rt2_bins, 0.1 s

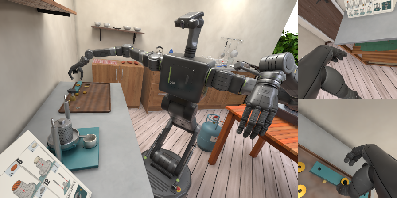R 282 -793 122, 0 1 -100, 77 -64 0, 52, tips 15 13 124, 24 81 125, 7 80 125, -10 40 66, -21 39 60. L 342 365 296, 0 0 -100, -100 1 0, 96, tips 15 12 123, 21 -106 124, 4 -106 125, -13 -107 122, -28 -104 102. Base. Camera 876 318 535, -76 -49 -42, -59 80 13

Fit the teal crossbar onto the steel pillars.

0 122 119 119 128 128 128 116 128 128 128 128 128 128 128 128 128 128 128 128 128 128 128 128 128 128 128 128 128 0 128 128 128 128 128 128 128 128 128 128 128 128 128 128 128 128 128 128
